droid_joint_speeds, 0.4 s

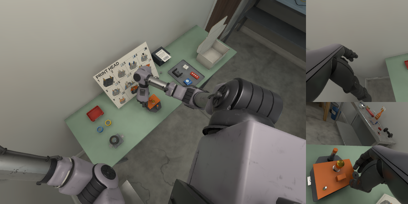R joints 6 24 84 59 -103 -106, 364 -344 934, 0 0 -100, -31 95 0, 27, tips 15 26 124, 22 68 125, 5 68 125, -11 40 66, -27 38 59. L joints 49 -22 96 -23 -107 -2, 607 140 1349, 0 0 -100, -100 0 0, 96, tips 15 12 123, 26 -105 124, 5 -106 125, -16 -106 122, -40 -102 103. Torso joints 756. Base. Head -66 68. Camera 183 -52 1764, 15 -34 -93, -92 -40 0

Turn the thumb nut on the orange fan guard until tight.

[0.00, 0.00, 0.00, 0.00, -0.01, -0.01, 0.81, 0.001, 0.014, 0.000, 0.000, -0.010, 0.000, 0.000, -0.013, 0.000, 0.000, 0.000, 0.000, 0.000, 0.000, 0.000, 0.00, 0.00, 0.00, 0.00, 0.00, 0.00, 0.00, 0.000, 0.000, 0.000, 0.000, 0.000, 0.000, 0.000, 0.000, 0.000, 0.000, 0.000, 0.000, 0.000, 0.000, 0.000, 0.000, 0.000, 0.000, 0.000, 0.00, 0.00]
